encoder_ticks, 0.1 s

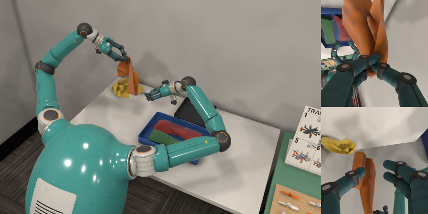R joints 104 78 -43 108 129 -61 -117, 495 -65 222, 4 83 -56, -99 9 6, 30, tips 0 -24 145, 12 23 146, -12 23 146. L joints 122 73 -35 98 -71 80 69, 535 99 364, 39 -69 -61, 92 23 33, 0, tips 0 1 144, 12 1 145, -12 -3 147. Torso joints 315. Base. Camera -632 -590 1163, 71 29 -64, 42 -91 5
3230,2939,1555,3281,3516,1351,714,30,0,-24,145,12,23,146,-12,23,146,3436,2884,1646,3167,1238,2954,2838,0,0,1,144,12,1,145,-12,-3,147,315,0,0,2048

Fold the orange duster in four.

3179,2908,1587,3272,3527,1390,651,31,0,-25,146,12,23,146,-12,23,146,3431,2885,1646,3171,1238,2950,2837,0,0,-21,129,12,19,136,-12,18,135,318,0,0,2048
